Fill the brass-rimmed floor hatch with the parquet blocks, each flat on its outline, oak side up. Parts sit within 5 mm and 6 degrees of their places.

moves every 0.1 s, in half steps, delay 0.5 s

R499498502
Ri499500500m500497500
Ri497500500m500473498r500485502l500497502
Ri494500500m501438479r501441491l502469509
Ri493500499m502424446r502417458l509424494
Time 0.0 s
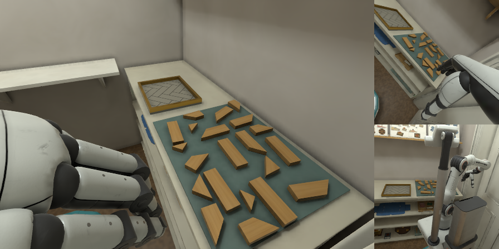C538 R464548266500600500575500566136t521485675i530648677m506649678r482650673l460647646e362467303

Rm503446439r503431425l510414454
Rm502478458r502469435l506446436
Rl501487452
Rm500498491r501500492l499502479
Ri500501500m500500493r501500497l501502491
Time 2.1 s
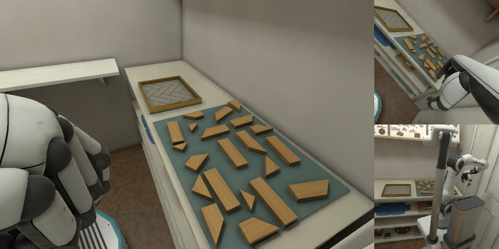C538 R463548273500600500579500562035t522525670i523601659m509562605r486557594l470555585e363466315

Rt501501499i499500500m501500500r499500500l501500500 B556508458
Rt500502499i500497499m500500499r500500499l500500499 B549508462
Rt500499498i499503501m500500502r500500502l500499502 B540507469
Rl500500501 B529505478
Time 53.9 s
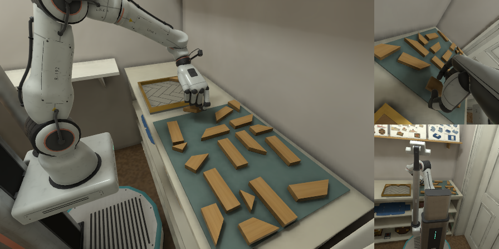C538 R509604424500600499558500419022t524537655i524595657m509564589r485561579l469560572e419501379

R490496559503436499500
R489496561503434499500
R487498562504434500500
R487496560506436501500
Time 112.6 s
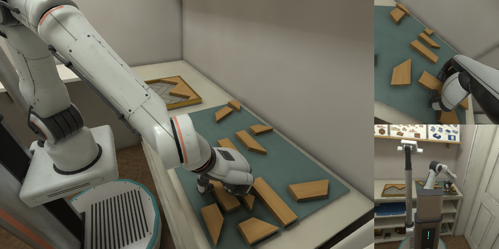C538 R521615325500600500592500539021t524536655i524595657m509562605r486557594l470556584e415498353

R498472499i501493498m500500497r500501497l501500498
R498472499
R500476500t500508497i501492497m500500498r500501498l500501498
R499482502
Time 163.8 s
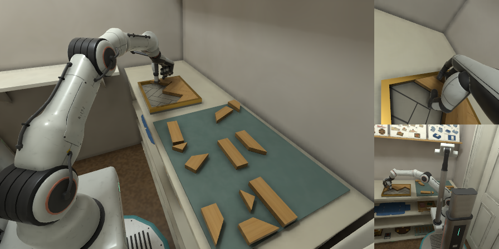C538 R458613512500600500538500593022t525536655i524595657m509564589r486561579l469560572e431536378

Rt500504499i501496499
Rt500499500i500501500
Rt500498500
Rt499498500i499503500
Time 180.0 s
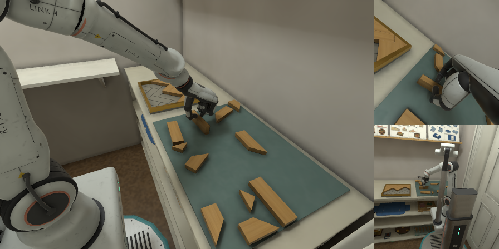C538 R511609406500600500590500544004t524548655i526583657m509564589r486560580l469559572e427495315

Rt499489501m500500509r500498510l501499504
Rm500499508l502497505
Rt500498499m500499507r500499506l501498504
Rr500500503l501498504
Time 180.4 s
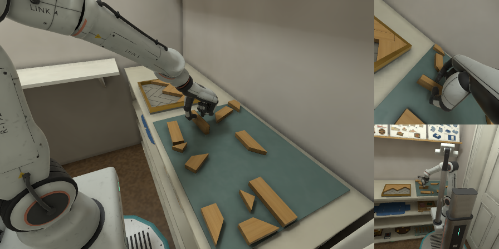C538 R511609406500600500590500544012t524543655i526589657m509563592r486559582l468558574e427495315

Rm500500502
Rl500501502
hold
R504502500l500501502
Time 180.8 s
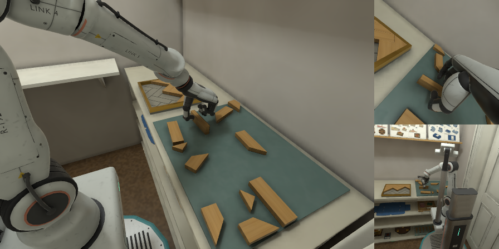C538 R511609406500600500590500544026t523533655i524599656m509562604r486557592l470555581e427495315

R507504503
R513502506
R517500507
R521498507
R524498510
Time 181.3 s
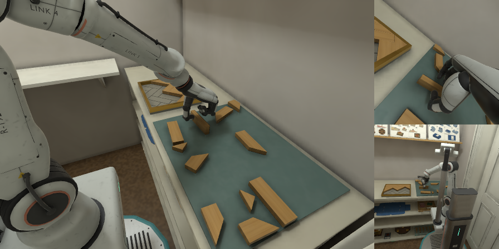C538 R511609406500600500590500544027t524533654i524600656m509562605r486557594l469555584e427495316

R524498510
R521498507
R514498504
R508496501
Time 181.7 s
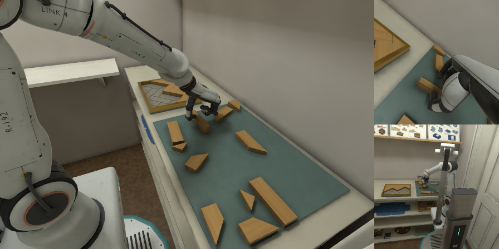C538 R515610408500600499590500544027t524533654i524600656m509562605r486557594l469555585e430496318

R504490500
R501484498
R498482499
R498482499
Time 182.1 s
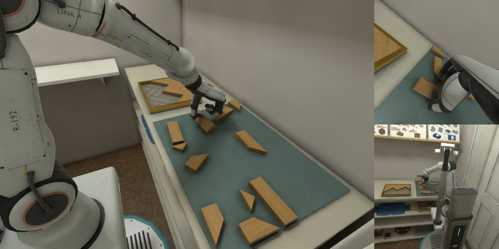C538 R519610410500600499590501544027t524533654i524600656m509562605r486557594l469555585e432497321

hold
hold
hold
hold
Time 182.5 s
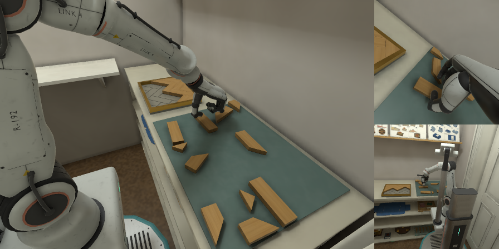C538 R520607411500600500590500544027t524533654i524600656m509562605r486557594l469555585e432497321

R491500492
R481502488
R485506489
R495510496
R501510498
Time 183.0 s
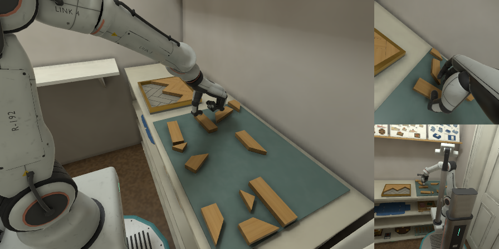C538 R520606411500600500590500544027t524533654i524600656m509562605r486557594l469555585e432497320

R501510498
R499506497
R499504497
R499502497
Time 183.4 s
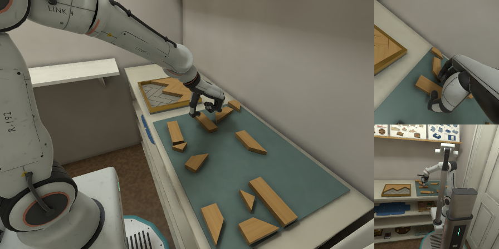C538 R517608409500600500590500544027t524533654i524600656m509562605r486557594l469555585e430496319

hold
hold
hold
R499504497502498501500
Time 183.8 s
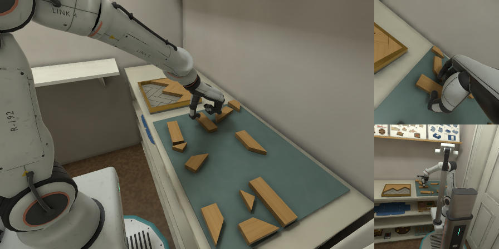C538 R517610409500600500590500544027t524533654i524600656m509562605r486557594l469555585e431496320

R499510497
R501516498
R500516500
R499514497501500498500
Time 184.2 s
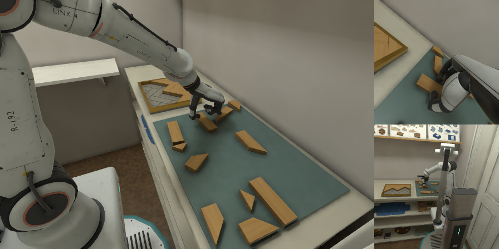C538 R517610409500600500590500544027t524533654i524600656m509562605r486557594l469555585e431496320

R499508497
R499504497
R499502497
hold
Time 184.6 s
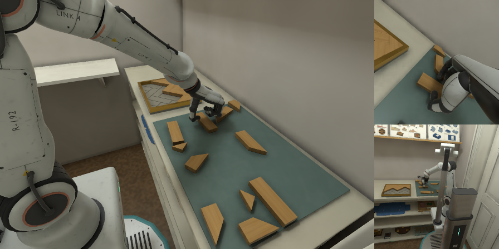C538 R517613409499600500589500545027t524533654i524600656m509562605r486557594l469555585e432497321

hold
hold
Rt500507500i500495500
hold
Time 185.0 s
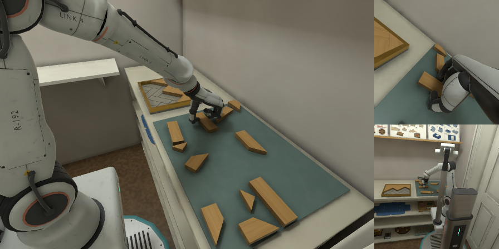C538 R517615409500600500589499545027t524533654i524600656m509562605r486557594l469555585e433497322

Ri500495500
Rt500500499i500498499
Rt500505498i501493498m500500497r500500497l501501497
Rt501511496i502489495m500499495r500500496l501501496
R501496498t501513496i502488495r500500496
R498490499t501515495i502487495m500500495r500500496l501501496
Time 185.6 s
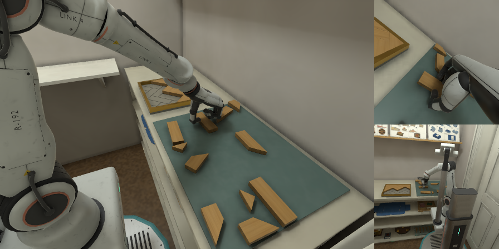C538 R517615409500600500589499545021t524537655i524596657m509562605r486557594l469555585e433497322

R498482499m500500495r500500496
R499472497r500501496l501501497
R501470498m500500496r500501496l500501497
R501472498i502486495m500500496r500501496l500501497
R499480497
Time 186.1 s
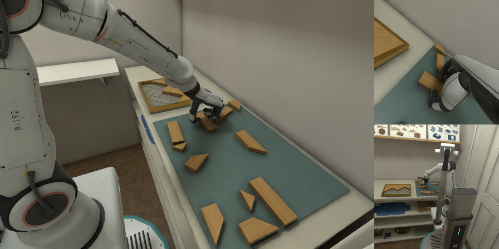C538 R518615409500600500589499545020t524537655i524596656m509561600r486557590l470556581e432497321

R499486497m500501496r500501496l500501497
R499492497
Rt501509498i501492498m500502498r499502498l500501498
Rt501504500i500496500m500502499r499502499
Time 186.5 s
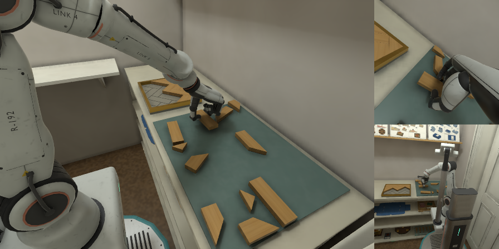C538 R517610410501600501589499545020t524537655i524596656m509561595r486558585l470558576e431496319

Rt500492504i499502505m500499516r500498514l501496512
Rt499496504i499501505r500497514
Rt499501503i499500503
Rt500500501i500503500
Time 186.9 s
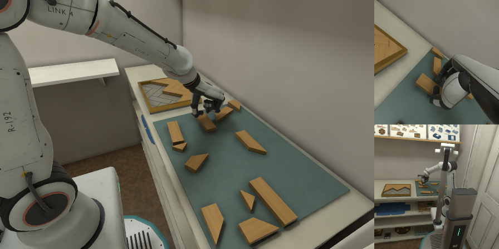C538 R517607409501600501589499545000t525551650i526582652m509562590r486559580l469559573e430496319

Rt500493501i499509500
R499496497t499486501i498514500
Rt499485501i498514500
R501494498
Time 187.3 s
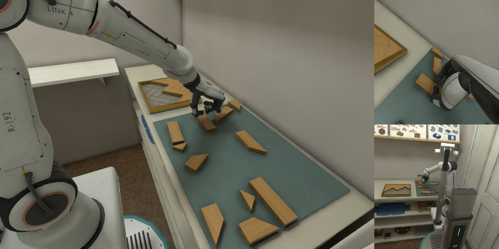C538 R517608409500600500589499545003t524548654i526582657m509561604r486557593l470555584e430496319

hold
Rt500499499
R499502497
R498508499499500502500
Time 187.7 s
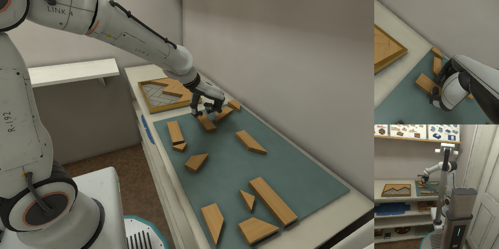C538 R517607409500600500589499545016t524540655i524593657m509562606r486557594l470555585e430496319

R498510499
R499510497
R499508497
R499506497
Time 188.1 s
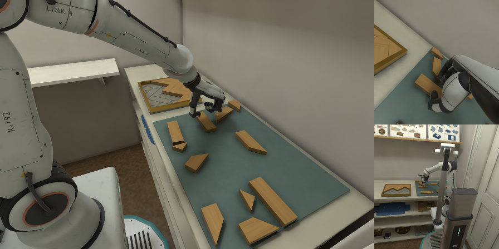C538 R518607409501600500589499545026t523533655i523599656m509562606r486557594l470555585e430496319

hold
hold
R501498498
hold
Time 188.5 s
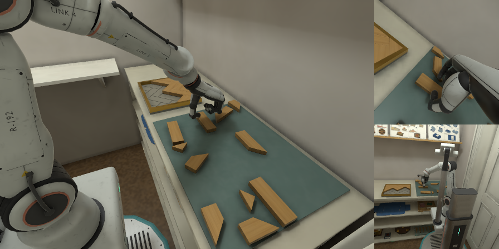C538 R517609409500600500589500545026t523533654i523599656m509562606r486557594l470555585e431496320

hold
R498498499500504500500
R497498501501510498500
R499502502501512498500
R499510502500512500500
R499516502500510500500
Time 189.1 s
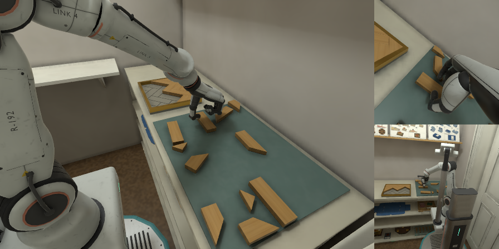C538 R517610409500600500589500545026t523533654i523599656m509562606r486557594l470555585e431496320

R498518499
R499516497
R499512497
R499506497
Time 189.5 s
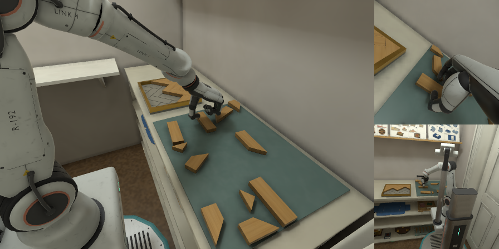C538 R517611410500600500593500538026t523533654i523599656m509562606r486557594l470555585e432497321

R501502498
R501500498
hold
Rt500503500i500499500
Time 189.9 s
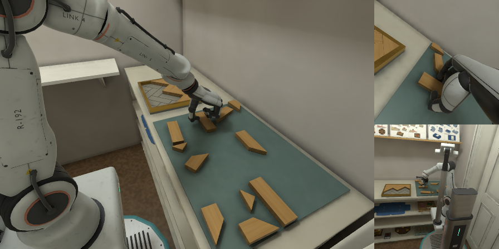C538 R517615410500600500593500535026t523533654i523599656m509562606r486557594l470555585e433497323

Rt501507500i501495500
hold
Rt500499500i501495500
Rt500502499i500497499m500500499r500500499l500500499
Ri500497498m500500497r500501497l500501497
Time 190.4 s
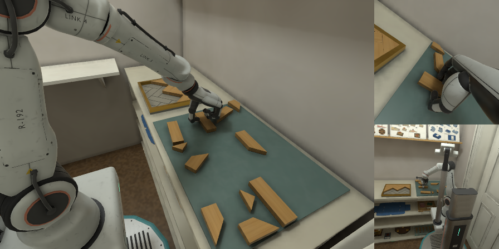C538 R517616410500600500593500536026t523534654i523599656m509562606r486557594l470555585e433498324

Rt500506499i500497499m500500496r500501496
R499494497m500500496r500501496l501501497
R499488497m500500497
R499480497m500500498
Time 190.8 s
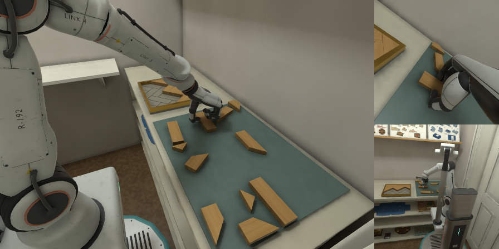C538 R517615410500600500593500536021t524536655i524596657m509562605r486557593l470555584e433498324

R499472497t501505498i501495498m500500498r500500498l500500499
R499468497
R500472500t501506498i501493497m500500498r500501498l500500498
R500478500
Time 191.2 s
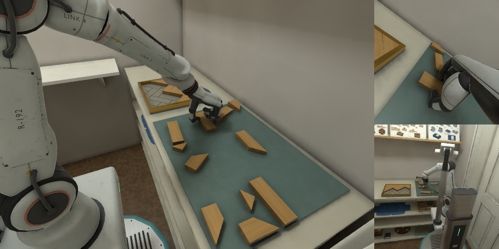C538 R517615410500600500593500536020t524537655i524596657m509562601r486558589l470557581e433497323

R499488497t500508498i501492497m500501497r500501498l500501498
R499492497
Rt500509497i501491497m500500497r500501498l501501498
hold
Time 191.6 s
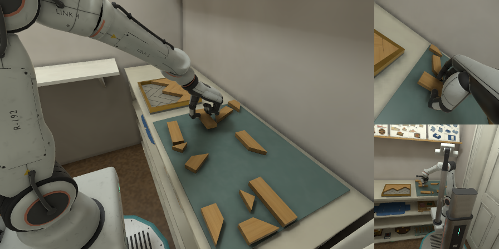C538 R517609410500600500593499536020t524537655i524596657m509562599r486558588l470557580e431497321

Rt501510496i502490496m500500498r500501498l501500498
hold
R494492508500496500500t501512496i502488496m500501498r499500498l500500498
R488484523500490500500
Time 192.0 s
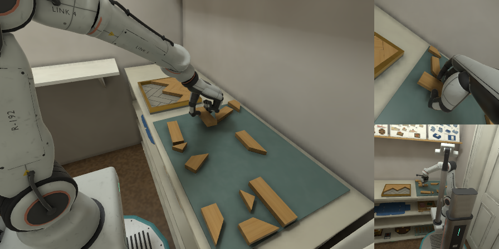C538 R517607410500600500593500536021t524537655i524596657m509563595r486559585l469558577e431496320

R477478549500480500500t501513495i502487495m500500498r499501498l500501498
R464478569502472501500
R451484588502466501500t501514495i502486494m500500498r500501498
R440490598504462502500
R432496603503460503500
